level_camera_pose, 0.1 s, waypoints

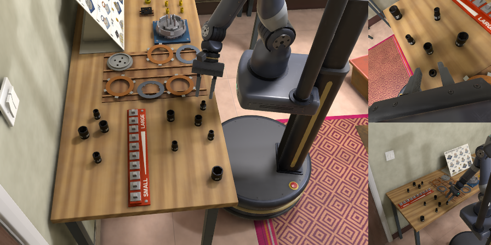R 84 970 894, -13 78 -62, -98 -1 19, 39. Base. Camera 1045, 1 79 62, 100 -1 0
R521743473487578438402499519039 B500500500

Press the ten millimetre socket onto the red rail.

R521749472486577437402499519039 B501500500
